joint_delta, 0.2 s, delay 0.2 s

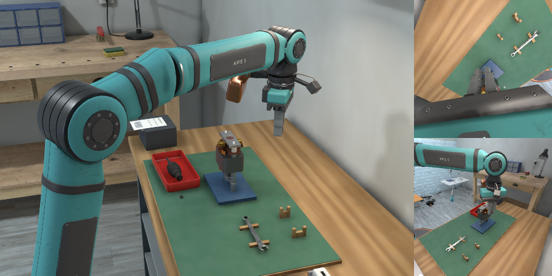R joints -30 10 82 0 88 -117, 662 355 221, 0 1 -100, -55 -84 -1, 9. Camera 218 -686 728, 21 88 -43, 97 -24 -1

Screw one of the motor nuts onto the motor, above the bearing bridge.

R449469471496562202491
